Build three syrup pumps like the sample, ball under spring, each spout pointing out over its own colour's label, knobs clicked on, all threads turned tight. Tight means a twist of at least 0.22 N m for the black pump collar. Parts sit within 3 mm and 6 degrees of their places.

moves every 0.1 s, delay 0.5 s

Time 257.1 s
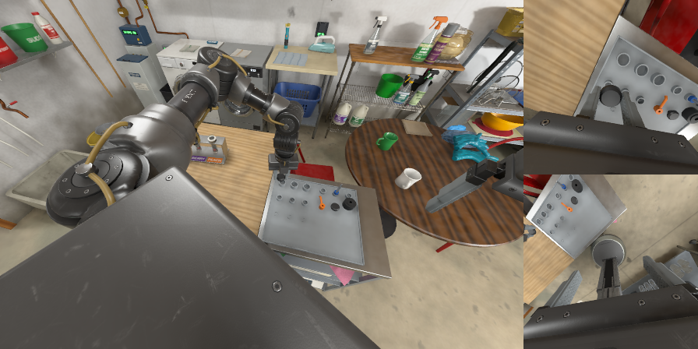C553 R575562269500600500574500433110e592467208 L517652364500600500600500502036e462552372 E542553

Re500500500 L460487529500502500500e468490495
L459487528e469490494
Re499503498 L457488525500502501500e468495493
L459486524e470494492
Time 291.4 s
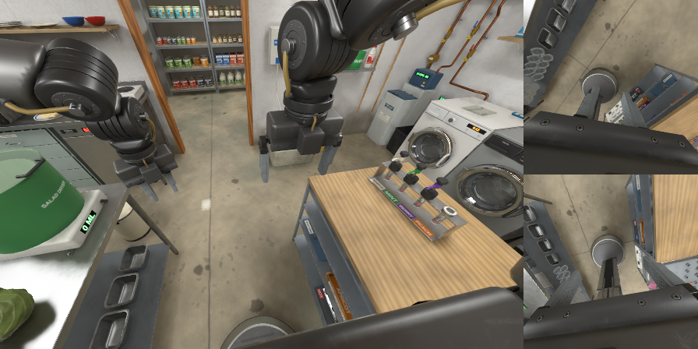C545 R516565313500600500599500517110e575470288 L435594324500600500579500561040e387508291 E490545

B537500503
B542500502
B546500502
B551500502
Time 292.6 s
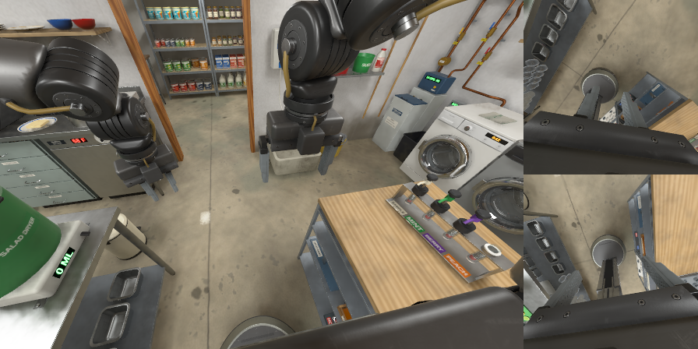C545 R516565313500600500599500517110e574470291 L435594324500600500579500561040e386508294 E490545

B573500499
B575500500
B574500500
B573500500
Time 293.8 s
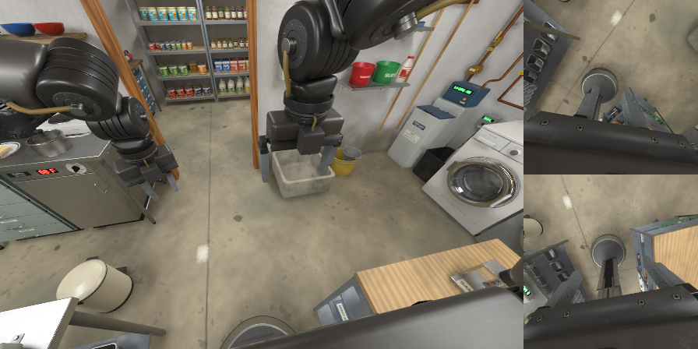C545 R516565312500600500599500517110e574470291 L435594324500600500579500561040e386508293 E490545

B547500500
B543500500
B538500500
B532500500
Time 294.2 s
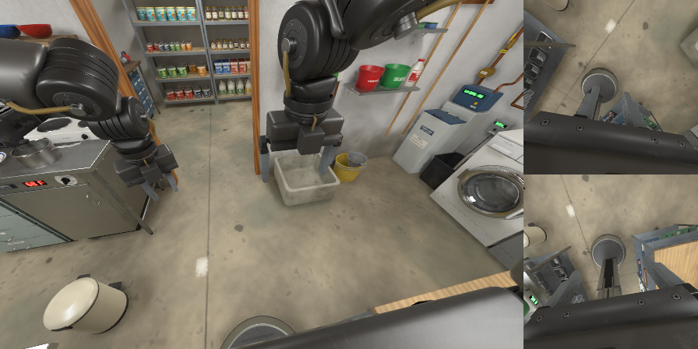C545 R516565312500600500599500517110e574470290 L435594324500600500579500561040e386508293 E490545

B527500500
B521500500
B515500500
B509500499
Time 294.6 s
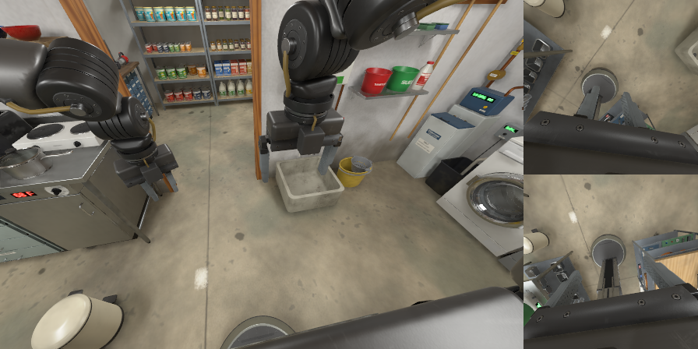C545 R516565312500600500599500517110e574470289 L435594324500600500579500561040e386508291 E490545

hold
R501499497
hold
hold
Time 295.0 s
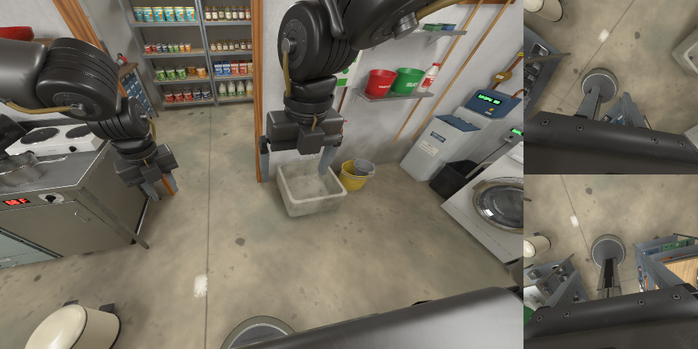C545 R516565312500600500599500517110e574470288 L435594324500600500579500561040e386508290 E490545

hold
hold
hold
hold
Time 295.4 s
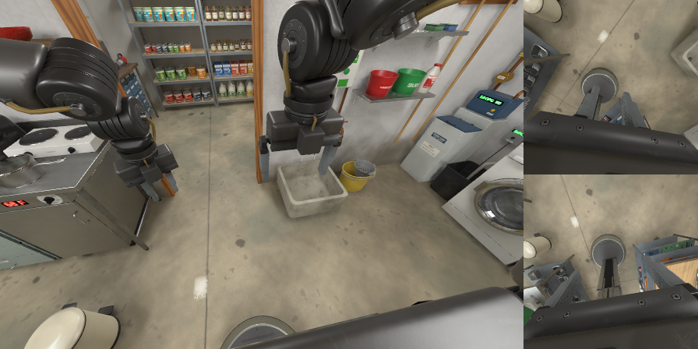C545 R516565312500600500599500517110e574470288 L435594324500600500579500561040e386508290 E490545

hold
hold
B503500497
B507500491
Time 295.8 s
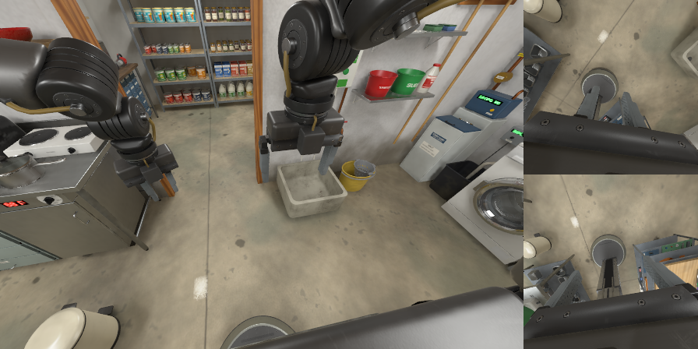C545 R516565312500600500599500517110e574470287 L435594324500600500579500561040e386508290 E490545

B513500483
B518500476
B524499469
R502501503 L502501503 B529499463
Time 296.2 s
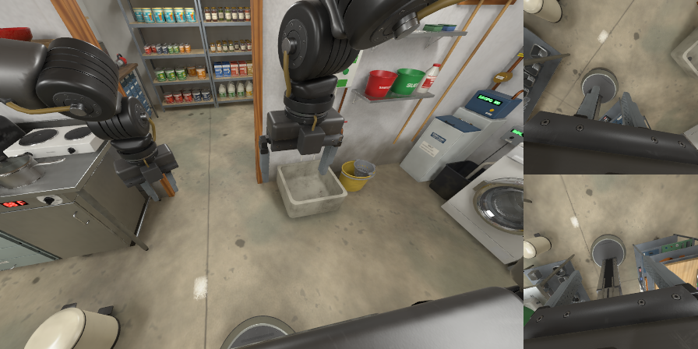C545 R516565313500600500599500517110e574470288 L435594324500600500579500561040e386508291 E490545

B534499458
B538498453
B542498446
B546498441
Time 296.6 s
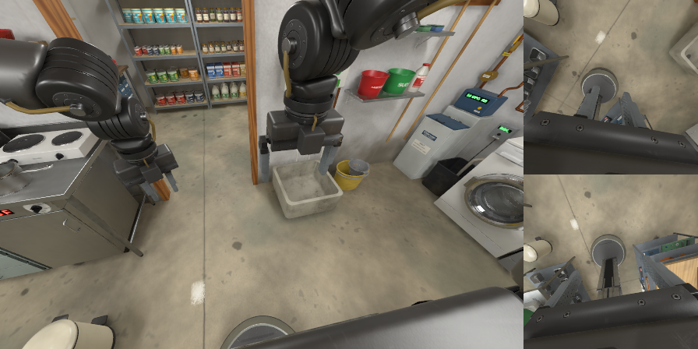C545 R516564313500600500599500517110e575470289 L435594324500600500579500561040e387508294 E490545

B550497436
B553497431
L502500502 B556496428
B559496425
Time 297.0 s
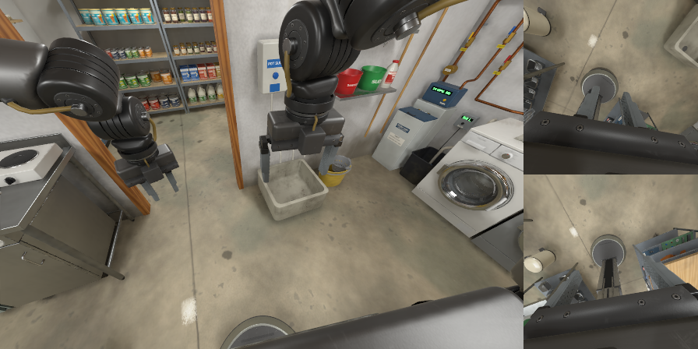C545 R517565313500600500599500517110e576470289 L435594324500600500579500561040e388508295 E490545

R502500500 B561495422
B563495420
B565495417
B565495419
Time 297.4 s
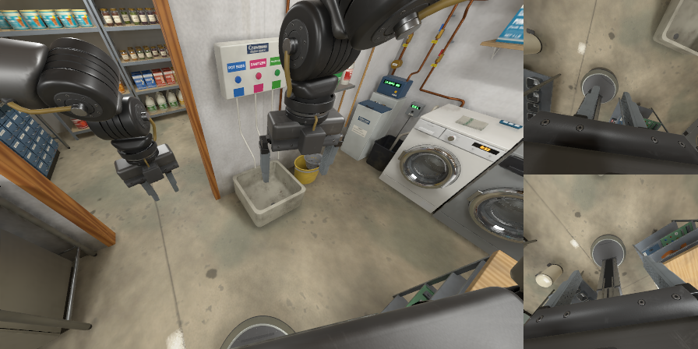C545 R517565313500600500599500517110e576470289 L435594324500600500579500561040e389508297 E490545

B566495416
B567494415
B566494415
R503500500 B565494418
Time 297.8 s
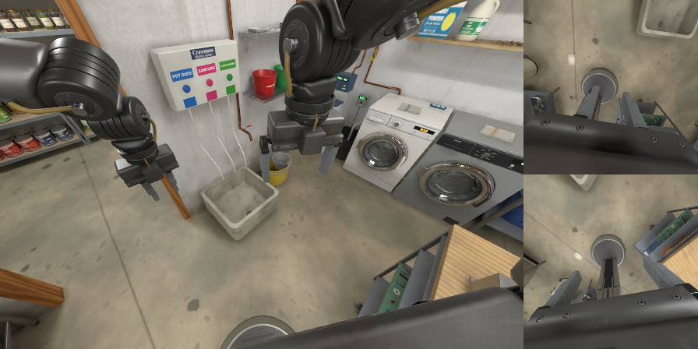C545 R517565312500600500599500517110e577470289 L435594325500600500579500561040e389508298 E490545

B564495420
L502499499 B562495423
B560495424
B558495426
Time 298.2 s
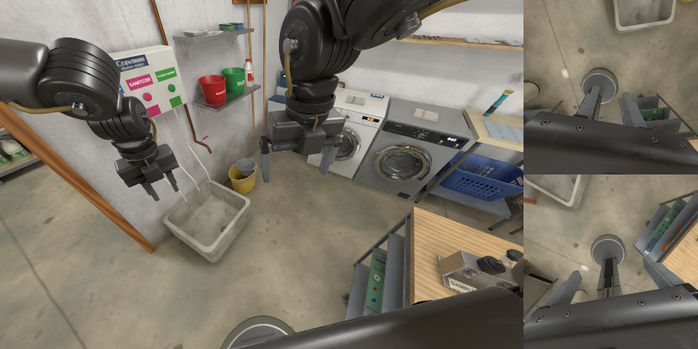C545 R517565312500600500599500517110e577470289 L435594324500600500579500561040e389508297 E490545

B555495431
B551496437
B548496441
B543497447
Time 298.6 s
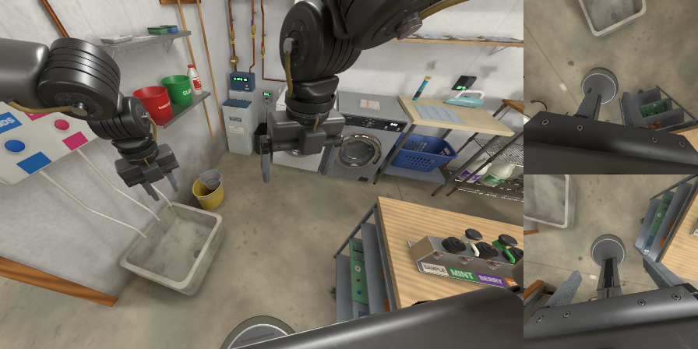C545 R517565312500600500599500517110e577470288 L435594324500600500579500561040e389508297 E490545

B539497453
R500499497 L500499497 B535498460
B530498466
B525498473
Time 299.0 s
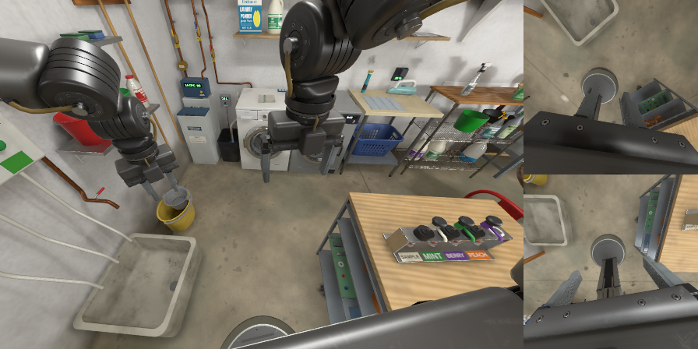C545 R517565312500600500599500517110e576470288 L435594324500600500579500561040e388508295 E490545

L499499498 B520499479
R499499498 B515499486
B510499491
B504499496
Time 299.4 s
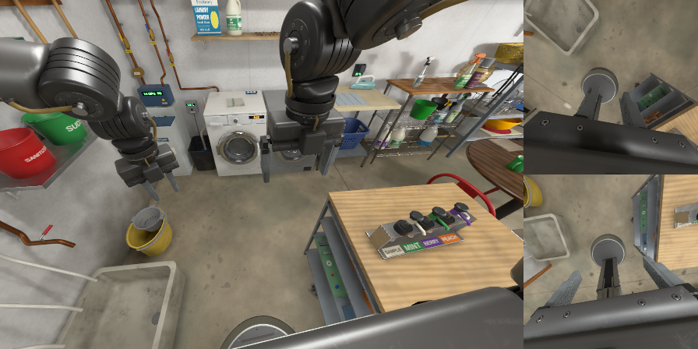C545 R517565312500600500599500517110e575470288 L435594324500600500579500561040e387508293 E490545

B503499499
B507499498
B515499498
B522499501
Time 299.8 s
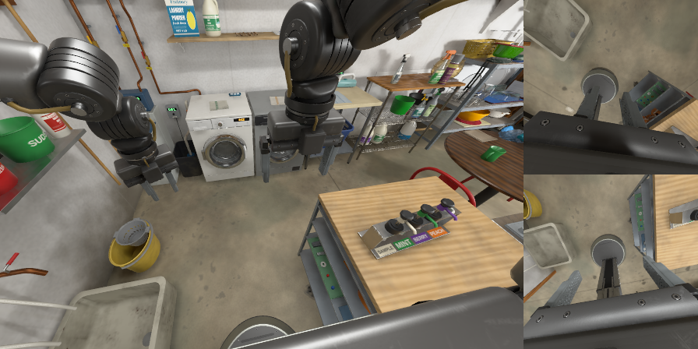C545 R516565312500600500599500517110e574470287 L435594324500600500579500561040e386508290 E490545

B528500506
B534500510
B540500510
B546501509
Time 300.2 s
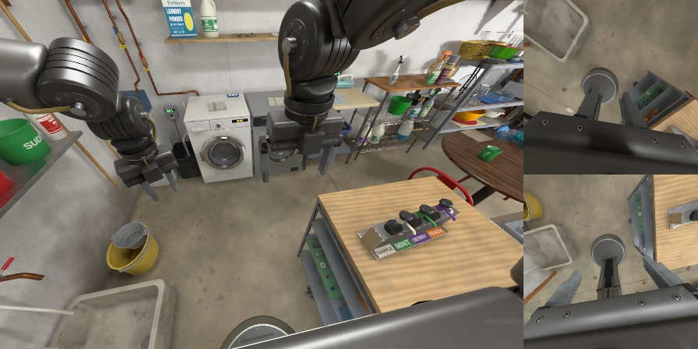C545 R516564313500600500599500517110e575470290 L435594325500600501579500561040e387508293 E490545

B551501510
B555501508
B560501507
B564502507
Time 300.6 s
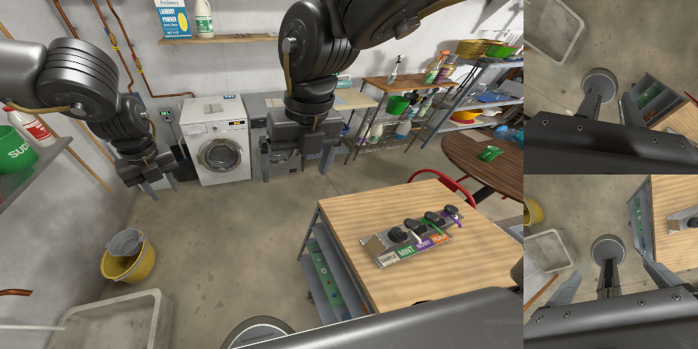C545 R516565312500600500599500517110e574470290 L435594324500600500579500561040e385508292 E490545

B566502506
B569502503
B571502501
B572502501
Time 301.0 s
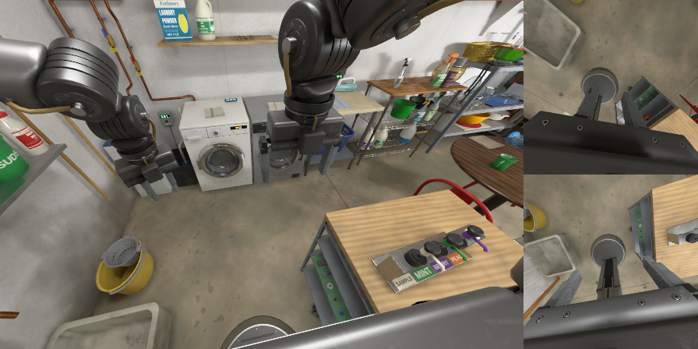C545 R516564313500600500599500517110e574470292 L435594325500600500579500561040e385508294 E490545

B572502499
B572501498
L500500499 B573501497
B571501498
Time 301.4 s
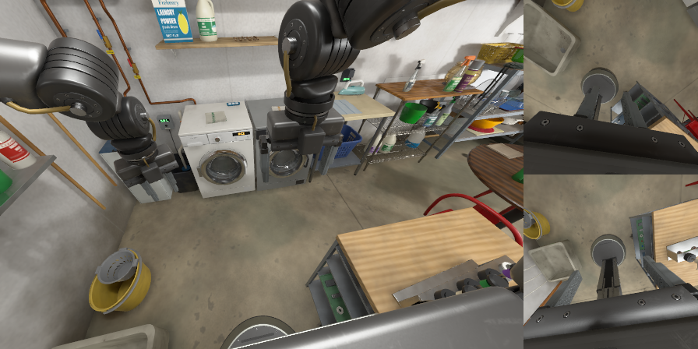C545 R516564313500600500599500517110e574470292 L435594324500600500579500561040e386508294 E490545

B568501499
B565501498
B563501498
B559501498
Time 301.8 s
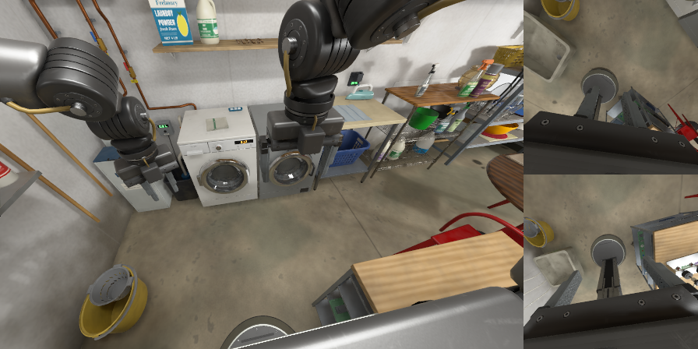C545 R516565312500600500599500517110e574470291 L435594324500600500579500561040e385508294 E490545

B555501497
B550501497
B545500498
B539500498
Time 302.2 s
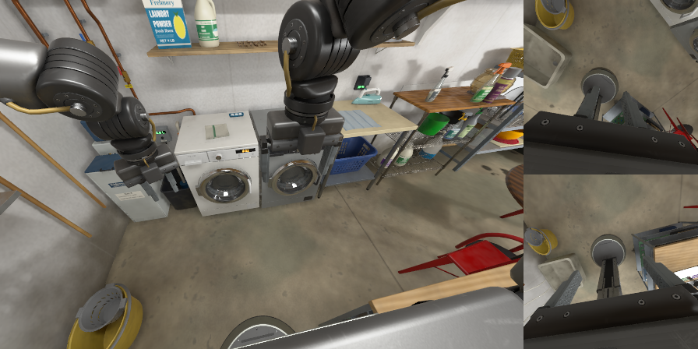C545 R516565312500600500599500517110e574470291 L435594324500600500579500561040e386508293 E490545

B533500499
B526500499
B521500499
B514500499
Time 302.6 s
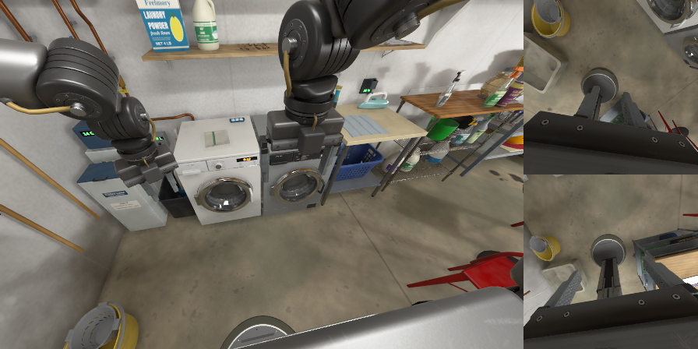C545 R516565312500600500599500517110e574470289 L435594324500600500579500561040e386508292 E490545

B507500500
B503500499
B506500496
B512500489
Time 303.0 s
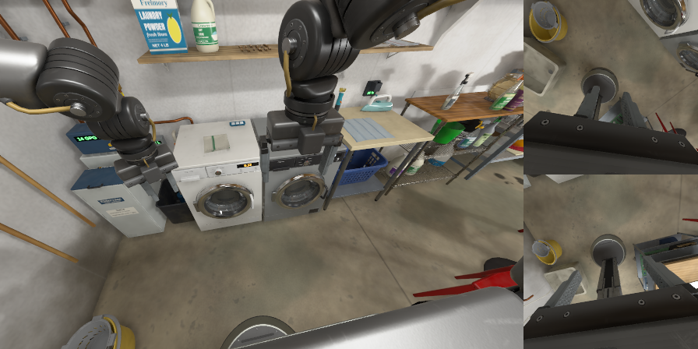C545 R516565312500600500599500517110e574470288 L435594324500600500579500561040e386508290 E490545

B518500481
B524500473
L501502506 B530499466
B536499458
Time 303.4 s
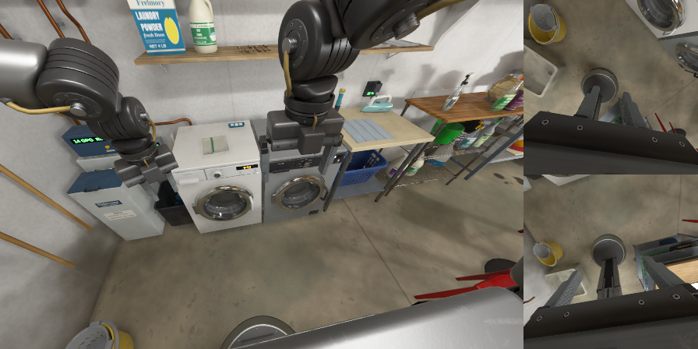C545 R516565312500600500599500517110e574470288 L435594324500600500579500561040e386508291 E490545

B541499453
R502500500 B546498449
B551497442
R501501502 B556497438
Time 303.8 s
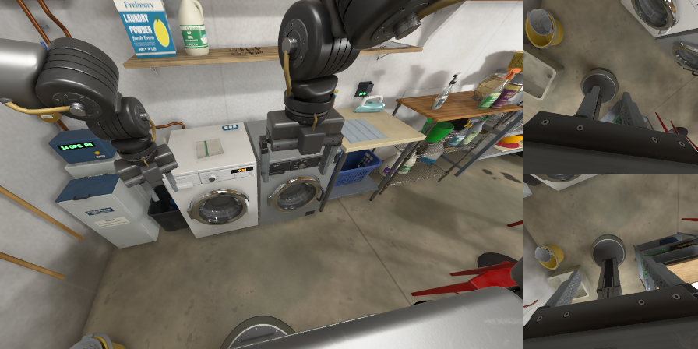C545 R516564313500600500599500517110e575470289 L435594324500600500579500561040e387508294 E490545

B559496436
B562496431
B565495428
L503499500 B568495427
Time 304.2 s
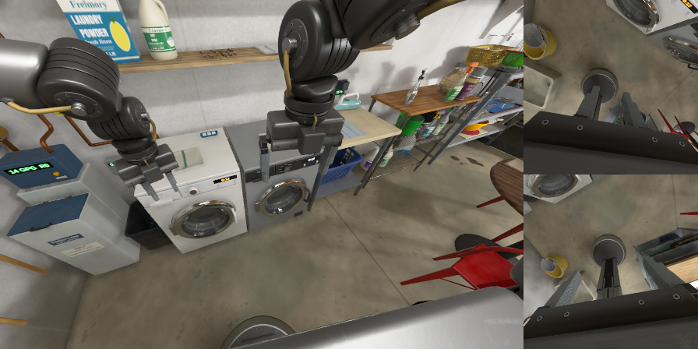C545 R517564313500600500599500517110e576470290 L435594325500600500579500561040e388508297 E490545

B570495425
R502500500 B573494423
B574494421
B573494424
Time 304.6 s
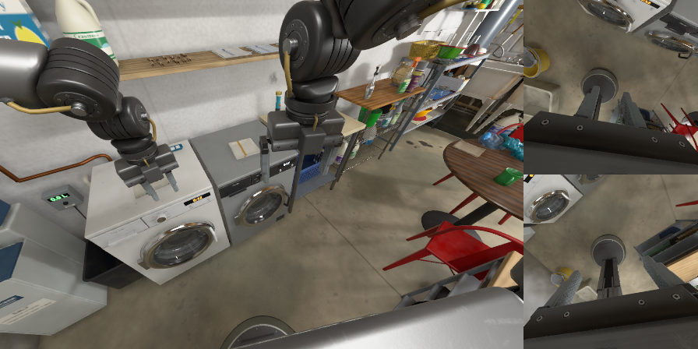C545 R517565312500600500599500517110e577470289 L435594324500600500579500561040e389508297 E490545

B573494424
B573494424
B572494425
B570494426
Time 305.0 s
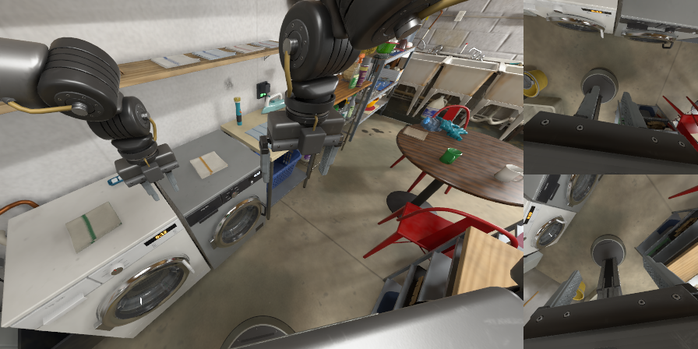C545 R517564312500600500599500517110e577470290 L435594325500600500579500561040e389508298 E490545

B568495428
B566495432
B562495435
B559496438
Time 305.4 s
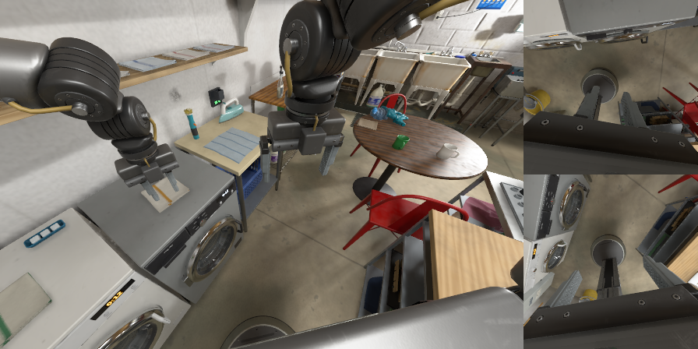C545 R517565312500600500599500517110e576470289 L435594324500600500579500561040e389508297 E490545

B555496443
B552496446
B547497451
B542497459
